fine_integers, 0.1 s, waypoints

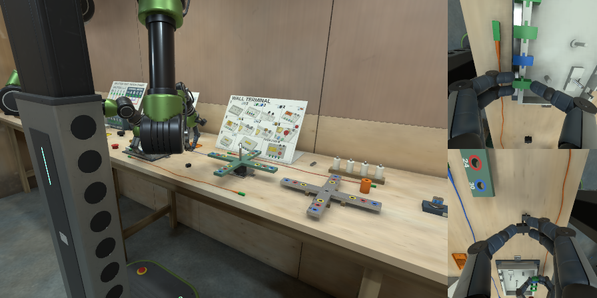R 316 -80 92, 0 -1 -100, -100 -9 0, 15, tips 0 -17 145, 12 15 146, -12 17 147. L 269 168 27, 3 -1 -100, 100 -2 3, 21, tips 0 20 128, 12 -19 131, -12 -18 131. Base. Camera -411 -757 412, 78 54 -32, 57 -82 0
31579,-8007,9210,23141,-21203,96,1536,0,-1667,14513,1151,1475,14645,-1151,1683,14695,26948,16799,2713,22264,21811,258,2129,0,1991,12844,1151,-1894,13059,-1152,-1804,13067,0,0,0

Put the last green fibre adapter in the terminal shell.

31580,-8003,9219,23143,-21204,103,150,0,-1243,14336,1152,1262,14528,-1152,1190,14566,26901,16765,2307,22265,21810,259,705,0,1718,12747,1152,-1610,12965,-1152,-1717,13055,-1,25,2
